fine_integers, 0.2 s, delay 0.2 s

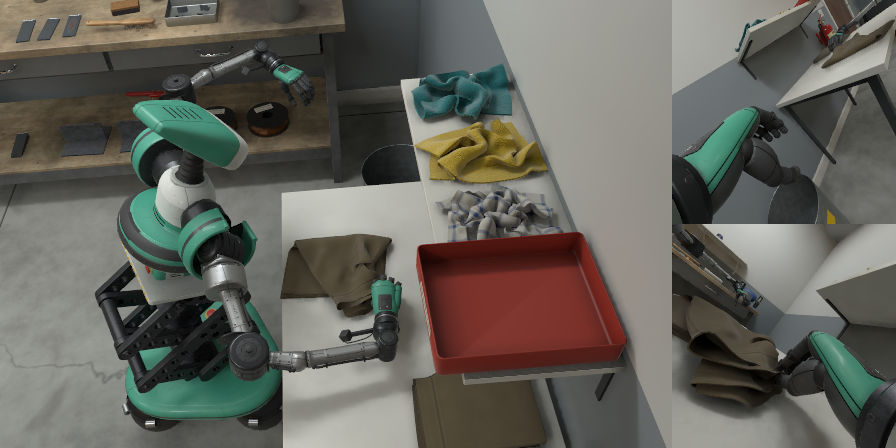R 457 -429 811, 38 63 -68, 34 58 74, 0, tips 14 37 125, 21 50 126, 4 50 126, -13 47 122, -28 49 109. L 622 356 854, 15 -47 -87, -26 83 -50, 57, tips 15 -11 124, 21 -83 125, 4 -83 125, -13 -84 122, -27 -85 109. Base. Camera -88 -1330 2241, 29 60 -74, 87 -49 -6
45669,-42946,81095,7110,25978,11399,0,1416,3739,12498,2105,5044,12568,430,4965,12557,-1262,4702,12204,-2778,4896,10905,62195,35629,85436,-4556,29256,-7751,5706,1497,-1094,12442,2114,-8283,12546,397,-8317,12510,-1267,-8376,12171,-2708,-8495,10901,0,0,0

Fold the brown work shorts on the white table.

45658,-43236,81240,7223,25925,11371,0,1661,5498,11873,2030,3993,12082,461,4485,12314,-1261,4784,12202,-2774,4966,10904,62213,35642,85420,-4560,29257,-7752,5742,1507,-1110,12440,2116,-8261,12549,396,-8379,12507,-1272,-8425,12169,-2709,-8499,10899,12,8,2
